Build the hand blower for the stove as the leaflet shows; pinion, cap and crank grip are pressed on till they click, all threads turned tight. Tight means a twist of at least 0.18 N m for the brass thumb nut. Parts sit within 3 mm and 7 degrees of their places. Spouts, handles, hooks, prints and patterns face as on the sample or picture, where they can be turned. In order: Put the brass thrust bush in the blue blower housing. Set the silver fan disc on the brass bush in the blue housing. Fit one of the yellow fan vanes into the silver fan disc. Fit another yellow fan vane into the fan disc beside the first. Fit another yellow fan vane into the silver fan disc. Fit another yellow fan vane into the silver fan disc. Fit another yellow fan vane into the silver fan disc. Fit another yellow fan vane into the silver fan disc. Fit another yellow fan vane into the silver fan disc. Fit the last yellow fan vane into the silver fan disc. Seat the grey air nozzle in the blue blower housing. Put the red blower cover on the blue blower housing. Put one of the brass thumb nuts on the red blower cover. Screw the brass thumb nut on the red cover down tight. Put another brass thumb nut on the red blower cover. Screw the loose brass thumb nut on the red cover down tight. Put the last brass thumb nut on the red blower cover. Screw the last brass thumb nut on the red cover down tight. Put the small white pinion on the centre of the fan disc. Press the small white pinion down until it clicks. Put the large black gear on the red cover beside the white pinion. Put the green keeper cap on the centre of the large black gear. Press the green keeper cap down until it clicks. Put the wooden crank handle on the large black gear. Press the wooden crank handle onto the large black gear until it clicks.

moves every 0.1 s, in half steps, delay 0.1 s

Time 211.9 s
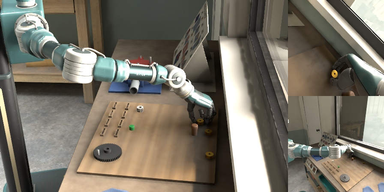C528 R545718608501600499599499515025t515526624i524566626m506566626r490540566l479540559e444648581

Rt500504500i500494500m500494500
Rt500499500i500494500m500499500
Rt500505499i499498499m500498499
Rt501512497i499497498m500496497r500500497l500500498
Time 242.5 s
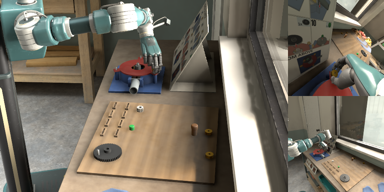C528 R507706694500600500523500403018t514531624i524562626m506564625r490543556l478542551e476632644

R498500500500526500500t500498500m500501500
R498500502t501498500i500502500m500502500
Rt501498500i500503500m500503500
Rt501495500i499507500m500506500r500499502l500499502
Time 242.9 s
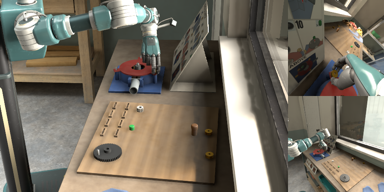C528 R507706694501600500506500400022t514528624i524564626m506566625r490543556l478542551e476629648

Rm500504500r500499504l500499503
Rr500497505l501498506
R498498502500490500500r500499506l500499504
R498498502498460498500r500500504l500500503
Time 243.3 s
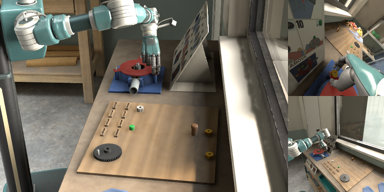C528 R507706694501600501506500400032t515523624i523571626m506570625r490540561l478540555e476629649

R498498500498426498500m501501500r500500504l500500502e494474474
R496498500500400498500r500500502
R496498500500386498500r500500502e485464431
R496500500500380500500r500500501l500500501
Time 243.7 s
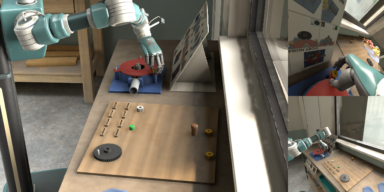C528 R507706694501600500558500418033t515523624i523571626m507571625r490540565l478540558e475625643

R498498502500378500500e477482404
R498498502502378500500e471494396
R498498500502378498500e463498391
R498500500502380498500l501499501
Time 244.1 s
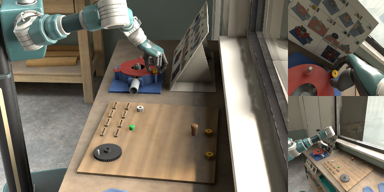C528 R507706694500600501600500491033t515523624i523571626m507571625r490540566l478540559e470621625

R498500500502388500500e463502421
R500498500502414500500
R502496502502438500500e483478483
R500500502502450500500e490472499
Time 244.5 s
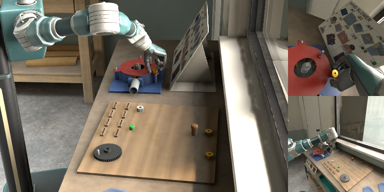C528 R506706693500600501582500558033t515523624i523571626m507571625r490540566l479539560e463620609

R500498502502452500500
R500498500502452498500e497504492
R500498500500452498500e500546470
R500500500500450498500e505582460
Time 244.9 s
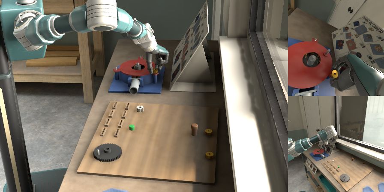C528 R507706694500600501557499582033t515523624i523571626m507571625r490540566l479539560e462617609

R498500500500450500500e505592462
R496500502502448500500e506586476
R496500502500442500500e507590486
R498498502500424498500e517604509
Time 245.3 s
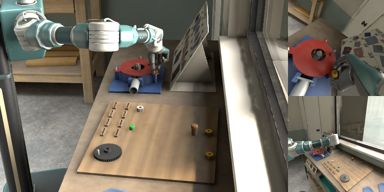C528 R507706693499600501525499597033t515523624i523571626m507571625r490540566l479539560e463633602

R500500500500408498500
R500500500502394498500
R498498504502384498500
R498498504500378500500
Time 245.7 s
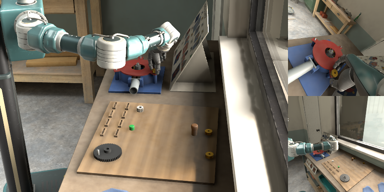C528 R507706693499600500461499592033t515523624i523571626m507571625r490540566l479539560e467649608

R498498504500378500500t500502500i500498500m500498500e544504621
R498498504500394498500t500505500i500494500m500495500
R498496502498420498500e519486579
R498498500498454498500t500505500i500494500m500495500
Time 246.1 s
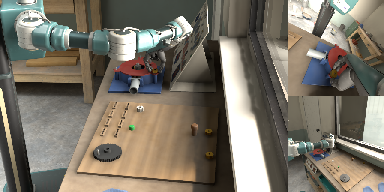C528 R507706694498600501407498538027t515526624i523567626m507568625r490540566l479539560e475651629

R498498500498480498500t500499500i500494500m500495500
Rt500499500i500494500m500495500
Ri500499500m500495500
R500498500498504500500t501506499i500496499m499498499
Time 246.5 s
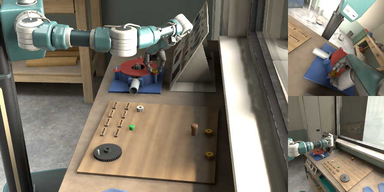C528 R506706693499600500403499524021t515526625i524562626m507563626r490540566l479539560e476650635

R500500500498524498500t501513497i499493498m499496498r500500498l500501498
R500500500498550496500t502518495i498490496m499493496r500500497l501500497
R498500500498576496500i498490496m500492496l501500497e481500427
R498500500500594498500t502516495i498489496m500491496r500500497l501500498
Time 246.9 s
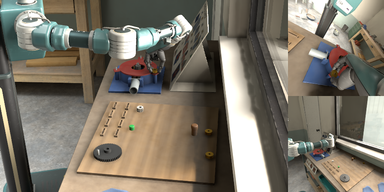C528 R507706693500600499411501545018t514529624i524562626m506563625r490540564l479539557e475650630

R498498502500602500500r500500497l500500498e466494405
R498498500500604500500l500500498
R498498500500604500500r500500497l500500498
R498498500500602500500e463472431
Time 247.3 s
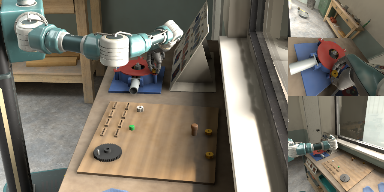C528 R507706693500600498461502592018t514530624i524562625m506563625r490540561l479539555e470649613

R498498502502594500500r500501497l500501498
R498498502502586500500e476448466
R498498502500578500500
R498498502500574500500t503517495r499501498l500501499
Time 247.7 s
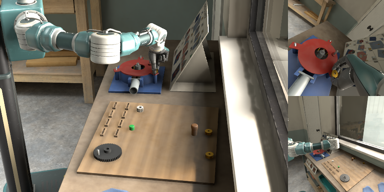C528 R507706693499600500524501597018t514529624i524561625m506562625r490541558l479540552e463642602

R498498502500570500500e493480491
R496498500500570500500e498504496
R498498502498574500500r500502499l500501499
R498498502498580500500
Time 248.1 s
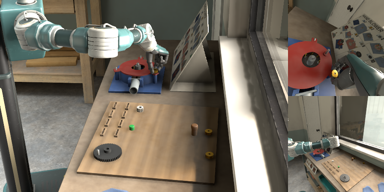C528 R507706693499600500568501574018t514529624i524561625m506562625r490542556l478541552e462637600

R498498502498588500500
R498498502500596500500e530502552
R498498502498602500500
R498498502498602500500
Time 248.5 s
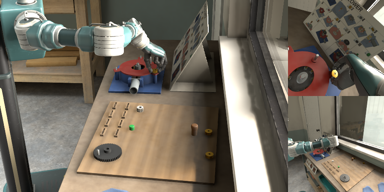C528 R507706693499600501598501520018t514529624i524561625m506562625r490543556l478542551e466638607

R498498502498602500500e536500585
R498498502500604500500
R498498502498604502500
R498498502498604502500e522506588
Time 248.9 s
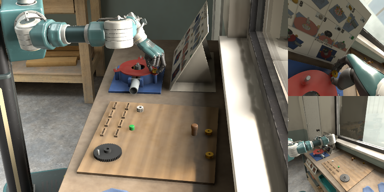C528 R507706694501600502586500450018t514529624i524561625m506562625r490543556l478542551e473638623

R496500502498602502500e514470589
R496500502498602502500t504516495i498491497m500492497e506442593
R496498502500590502500t502508498i499496499m500496499e499448572
R498498502500570500500t499500500i500499500m499500500e498470554
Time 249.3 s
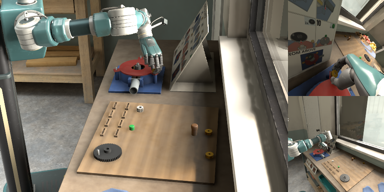C528 R507706694500600501532500405018t515529624i524561625m507562625r490543556l478542551e476634641

R498498502500544500500t499499500i500501500m500501500e498486532
R498498502500520500500t500498500i500501500m500501500
R496500502t500498500i500502500m500501500
Rt500497500i500503500m500503500
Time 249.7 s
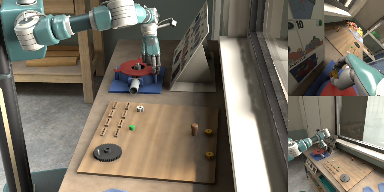C528 R507706694501600501506501400022t514527624i524563626m506565626r490543556l478542551e476629648

Rt500495500i500509499m500506499r500499502l500499501
Rt501497500r500498506l501498505
R498498502500490500500t501498500i500505500m500503500r500498504l500498503
R498498502498460500500i500501500r500499507l501498505
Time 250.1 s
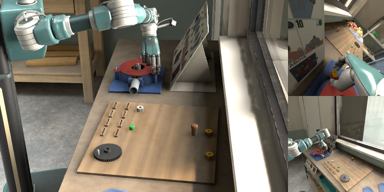C528 R507706694501600501507501400033t514523624i524571625m506570625r490542559l478540554e476629648

R498498502498426498500r500499505l501499504e494474476
R498498500498400498500r500499505
R498498500500386498500r500500502
R498500500502380500500r500500501l500500502e482474415
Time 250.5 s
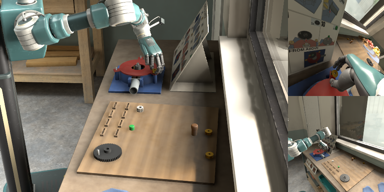C528 R507706694501600500558499418033t515523624i524571625m506571625r490540565l479539558e475625643

R498500500502378500500
R496498500502378498500l500500501e469488396
R496500500502380498500
R498498502502382498500e461502401
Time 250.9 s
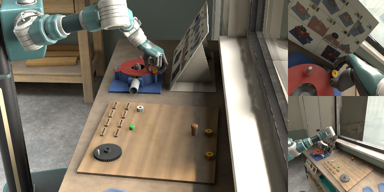C528 R507706694501600501600500491033t515523624i524571625m506571625r490540566l479539560e470621624

R498500500502390500500
R500498500502414498500
R500498502502438500500e483480483
R500498502502450500500
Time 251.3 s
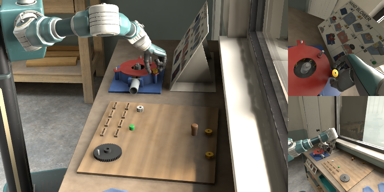C528 R506706693500600501582499557033t515523624i524571625m506571625r490540566l479539560e463621609

R500498502500452500500e493470508
R500500498500452500500e496498494
R502498500502452498500e500536476
R500500500502450498500e503576460
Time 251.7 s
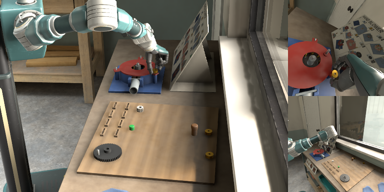C528 R507706693499600501558500581033t515523624i524571625m506571625r490540566l479539560e462617609

R498498502500448498500e503590460
R496498502500448500500e506590474
R496500502500444500500e507590486
R498500502500428498500e516600507
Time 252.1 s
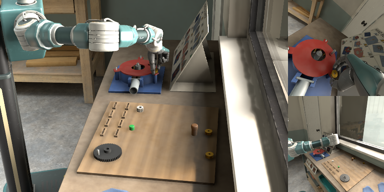C528 R507706693499600501526500596033t515523624i524571625m506571625r490540566l479539560e463633602

R498500500500410498500
R500500500500394500500e536566563
R500498504502384500500
R498500504500378500500
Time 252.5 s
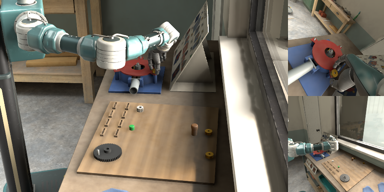C528 R507706693498600500463500593033t515523624i524571625m506571625r490540566l479539560e467649608

R498500504500376498500m500499500e540500615
R498496504500392498500t500504500i500496500m500495500e531484604
R498496502500418498500
R498496500498450498500t500504500i500496500m500495500
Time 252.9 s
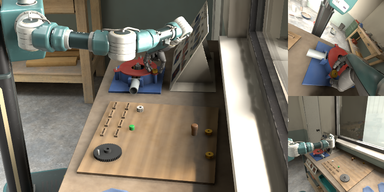C528 R507707694498600500408498539029t515525624i524569625m506568625r490540566l479539560e475651629

Rt500504500i500496500m500495500
Ri500496500m500495500
Rt500504500i500496500m500495500
Rt500499500i500496500m500500499
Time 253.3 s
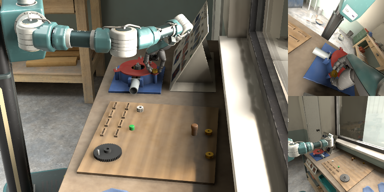C528 R507706693499600499403499525020t515528624i524564625m506563626r490540566l479539560e476650634

Rt501501500i499500500m500498499
R498500500498508500500t501508498i499498499m500495498r500500499l500500499
R498500502498532498500t501513497i499495499m500492498r500500497l501500497
R498500502500560496500i499494499e488498443
R498500500500584498500i499494498m499493497r500500497l501501497
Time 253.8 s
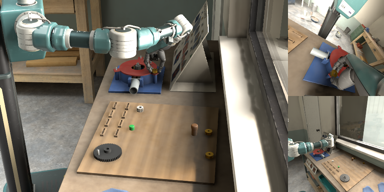C528 R507706694500600498408500538018t514530624i524563625m507562625r490540564l479539558e476651632

R498500500500598500500t502513496i499493498m499492497r500500497l501500497
R498500500500602500500t503515495m499491496r500500497l500500498e468494412
R498500500500604500500t503516495r500500497l500500498
R496500500500604500500i498492497r500500497l500500498
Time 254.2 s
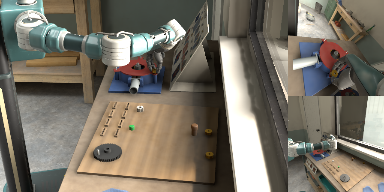C528 R507706693500600499451501587017t514531624i524563625m506562625r490540561l479539555e471650615

R496500500500600500500l500501498
R496498502500590500500r500501498l500501498e471454456
R496498502500582500500
R496498502500576500500
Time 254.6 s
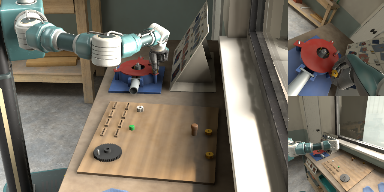C528 R507706693499600499516501599017t514531624i523563625m506562625r490540558l479540552e464644602

R496498502500570500500r499501499l500501499
R496498502498568500500e496484498
R496500502498572500500
R496498504498576500500i499492498r500501499
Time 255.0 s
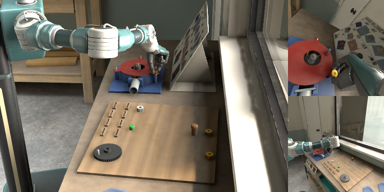C528 R507706693498600500562501579017t514531624i523563625m506562625r490541557l478541551e462637600

R496498504498582500500
R496500504498590500500
R498498504498598500500
R498498504498602500500e539502573
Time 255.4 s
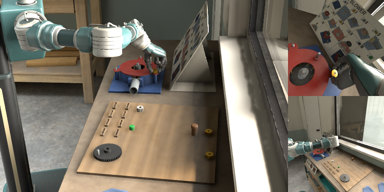C528 R507706693498600501595501530017t514531624i524563625m506562625r490542556l478541551e465638605

R498498504498604500500
R498498504496604500500e538506593
R498498504496602500500
R498498504496602502500e526510590
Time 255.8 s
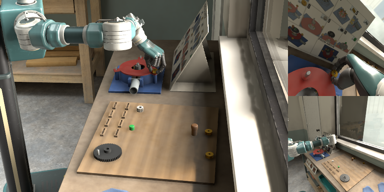C528 R507706693500600502591501459017t514530624i523563625m506561625r490542556l478541551e472639620

R498500504498602502500e518488585
R498500504498604502500e512460593
R498498502498600502500t502512497i499494499m500493498r500501500e504444590
R498498502498584502500t501504499i500498499m500498499e497446574
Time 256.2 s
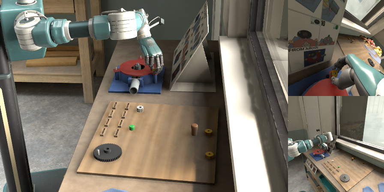C528 R507706694501600502542501409017t514530624i523563625m506562625r490542556l478541551e476636638

R498498502498562500500t500499500i500501500m500501500r500499500
R498498502498534500500t500499500m500501500r500499500
Rt501498500i500502500m500501500
R498498502500502502500t501498500i500503500m500502500
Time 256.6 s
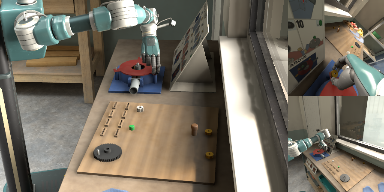C528 R507706694501600501507500400021t513528624i524564625m506564626r490542556l478541551e476630648

Rt501495500i500506500m500507500r500500501l500499501
Rt501495500r500498503l501498503
R496500502t501497500r500499506l501498505
hold
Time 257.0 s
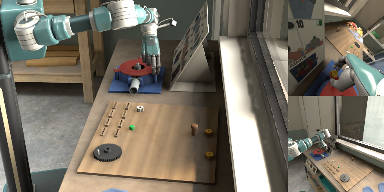C528 R507706694501600501506501400032t514523624i524570625m506570626r490541558l478540553e476630648

Rt501500500r500500503
Rr500500502l500500502
Rr500500502
Rr500500502l500500502
Rr500500502
Rr500500502l500500502
R498498502500480498500e498488498
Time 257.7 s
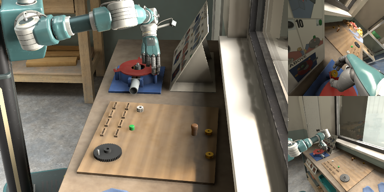C528 R507706694501600501506501400033t515523624i524570625m506571626r490540565l478539558e476630648

R498498502498446498500
R498498502498414498500
R498498500500392498500e488468445
R498498500500382498500
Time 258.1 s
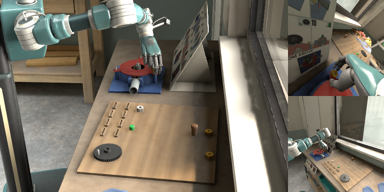C528 R507706694501600500539500408033t515523624i524570625m506571626r490540566l478539560e475627644

R496498500500378500500e478472412
R496500502500378500500
R498498502502378500500e467496393
R498498502502382500500
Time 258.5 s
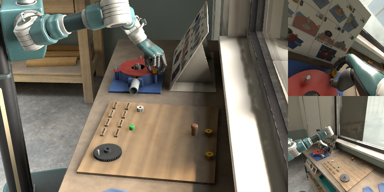C528 R507706694501600500595499468033t515523624i524570625m506571626r490540566l478539560e471621628

R498498500502386500500e462502409
R500498500502400498500
R500498500504422498500e477490462
R500500502502442500500e487478491
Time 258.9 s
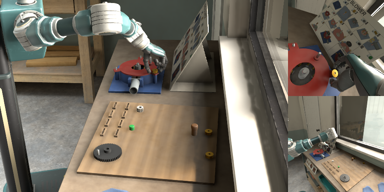C528 R506706693500600500589500545033t515523624i524570625m506571626r490540566l478539560e464621610

R500498502502452500500
R500498502502452500500
R500498500502452500500e499514488
R502498500500452498500e502554470
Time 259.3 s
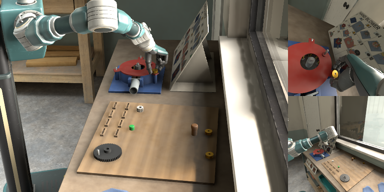C528 R506706694499600501565500576033t515523624i524570625m506571626r490540566l478539560e462617609

R498500500500450498500e505584462
R496500500500448498500e504596466
R496500502500446500500e507588482
R498500502500436500500e512592499
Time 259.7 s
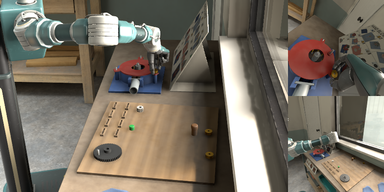C528 R507706693499600501536499593033t515523624i524570625m506571626r490540566l478539560e462631603

R500498502500416498500
R500500500500400498500
R498500502502388498500
R498500502502380500500e542548593
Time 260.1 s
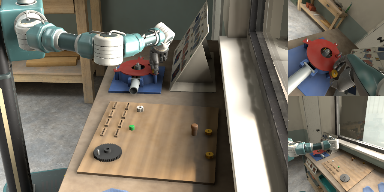C528 R507706693499600500482500598033t515523624i524570625m506571626r490540566l478539560e466646607

R498500502500378500500
R498500504500384498500t500503500i500497500m500495499e538504615
R498498504498406498500t500504500i500496500
R498496502498432498500t500504500i500496500m500495500
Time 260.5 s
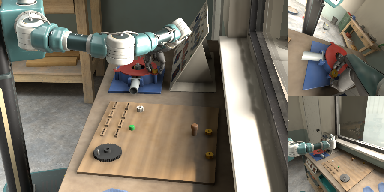C528 R507707693498600500415498553031t515523624i524570625m506570625r490540566l478539560e474652626

R496498498498464498500t500504500i500496500m500496500
R498498498t500503500i500496500m500496500
Rt500503500i500496500m500495500
Rt500504500i500495500m501500500
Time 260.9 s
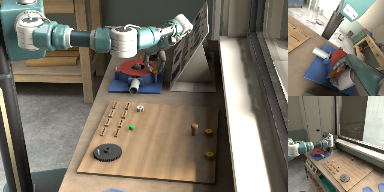C528 R507706693499600500403499524021t515528624i524564625m506564625r490540566l478539560e476651634

R498500502498510500500t500504499i500498499m500498499
R498500502498534498500t501511497i499495498m500494497r500500498l501500498e496496474
R498500500498562498500t501514496i499494498m500492497r500500497
R498500500498584498500i499493498m500492497l501501497
